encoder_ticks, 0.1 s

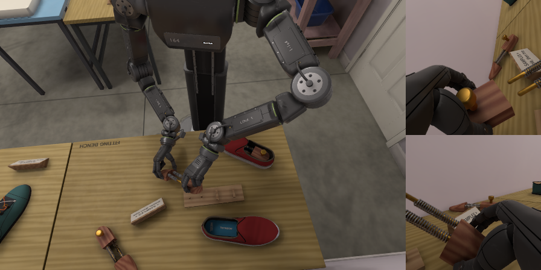R joints -1 13 -43 86 -74 -43 145, 488 -60 54, 70 43 -57, 68 -66 33, 49, tips 12 8 104, 20 69 106, 6 70 105, -9 36 47, -18 35 43. L joints 81 34 -122 105 -7 -45 85, 551 67 164, 47 4 -88, -68 65 -34, 43, tips 13 -11 104, 20 -66 105, 6 -66 105, -9 -36 47, -18 -35 42. Torso joints 853. Base. Camera 772 163 918, -48 -11 -87, -17 99 -4
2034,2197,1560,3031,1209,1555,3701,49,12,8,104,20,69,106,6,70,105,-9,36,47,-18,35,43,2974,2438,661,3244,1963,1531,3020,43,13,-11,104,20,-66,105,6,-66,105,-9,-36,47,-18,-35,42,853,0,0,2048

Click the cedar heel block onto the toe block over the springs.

2033,2197,1560,3031,1209,1555,3702,34,15,31,101,19,57,104,5,60,103,-9,35,47,-18,35,43,2965,2430,665,3241,1956,1523,3022,28,16,-34,99,19,-55,104,5,-56,103,-9,-36,47,-18,-35,42,853,0,0,2048
